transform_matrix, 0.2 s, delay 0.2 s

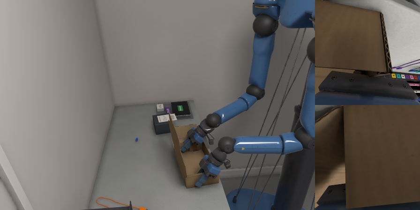R 526 -59 38, 75 6 -66, -8 100 0, 7. L 497 179 29, 59 9 -80, -7 100 6, 16. Base. Camera 678 952 885, -3 -87 -49, -99 8 -8
right matrix: -0.658 -0.079 0.749 0.526 -0.049 0.997 0.062 -0.059 -0.752 0.004 -0.659 0.038; gripper: 0.007
left matrix: -0.806 -0.070 0.588 0.497 -0.018 0.995 0.093 0.179 -0.592 0.064 -0.803 0.029; gripper: 0.016
base: 0.000 0.000 0.000

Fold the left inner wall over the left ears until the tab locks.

right matrix: -0.645 -0.079 0.760 0.524 -0.053 0.997 0.059 -0.061 -0.763 -0.002 -0.647 0.026
left matrix: -0.792 -0.072 0.607 0.499 -0.010 0.995 0.104 0.182 -0.611 0.076 -0.788 0.012; gripper: 0.014
